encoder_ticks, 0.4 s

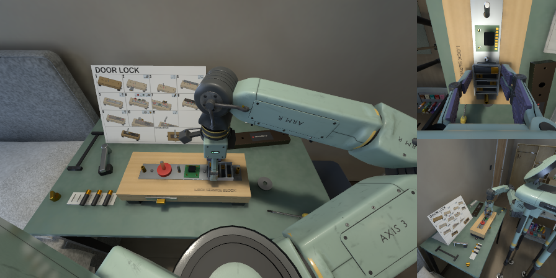R joints 50 103 -66 140 -63 95 -17, 480 114 122, 0 0 -100, 93 36 0, 58. Torso joints 607. Base. Head 22 48. Camera 229 29 534, 62 25 -74, 37 -93 0
2616,3223,1301,3639,1334,3126,1855,58,607,0,0,2048,2298,2595

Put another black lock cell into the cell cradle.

2511,3254,1381,3587,1409,3173,1744,64,607,0,0,2048,2296,2594
